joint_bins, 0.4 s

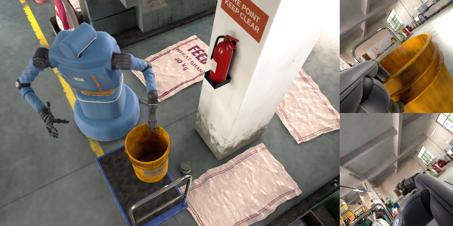R joints 25 45 -38 120 -122 -17 -131, 551 -98 695, 26 97 4, 89 -25 39, 96, tips 17 -13 122, 29 106 124, 6 107 125, -18 107 121. L joints -18 18 36 133 45 -41 -10, 450 442 555, 39 3 -92, -92 -7 -40, 7, tips 14 -30 123, 24 -51 124, 6 -55 124, -14 -64 121. Torso joints 62. Camera 1448 570 2256, -55 0 -83, -4 100 2

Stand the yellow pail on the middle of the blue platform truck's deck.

128 128 128 128 128 128 128 255 128 128 128 128 128 128 128 128 128 128 128 128 173 135 86 110 100 115 132 0 128 128 128 128 128 128 128 128 128 128 128 128 128
